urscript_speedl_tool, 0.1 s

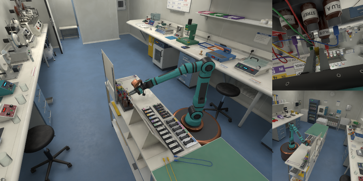R -70 849 1112, -87 27 -40, 42 -1 -91, 11. Camera 981, 0 59 81, 100 1 0

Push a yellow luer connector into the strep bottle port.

speedl(in_tool([0.000, 0.000, 0.000, 0.00, 0.00, 0.00]), a=5)
rq_move(255)
